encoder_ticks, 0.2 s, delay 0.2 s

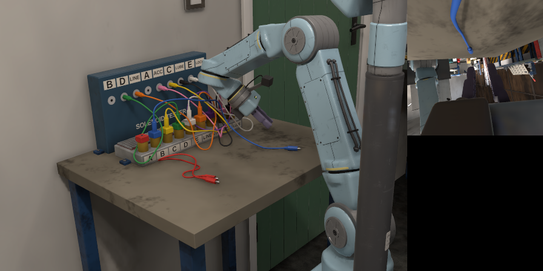R joints 20 20 16 99 -75 125 -76, 417 -139 72, -59 -38 -71, 55 -84 -1, 21. Torso joints 295. Camera -374 836 504, 69 -64 -34, -70 -72 -5
2278,2277,2233,3169,1199,3474,1187,21,295

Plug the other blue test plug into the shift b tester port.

2314,2246,2236,3277,1270,3367,1282,18,295
